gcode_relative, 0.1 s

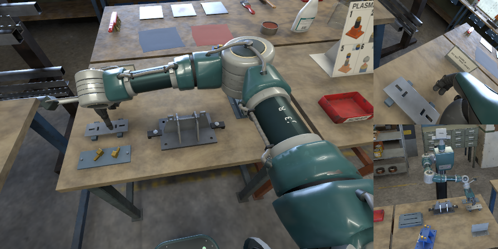R 536 183 90, -3 6 -100, 98 21 -2, 75, tips 15 2 124, 24 92 125, 6 91 125, -10 40 66, -21 39 59. Base. Head -10 54. Camera 127 -13 552, 58 -10 -81, -17 -99 0

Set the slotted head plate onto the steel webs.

G91 G1 X0.4 Y9.0 Z-11.0 A-0.4 B-0.7 C-3.4 S74.3
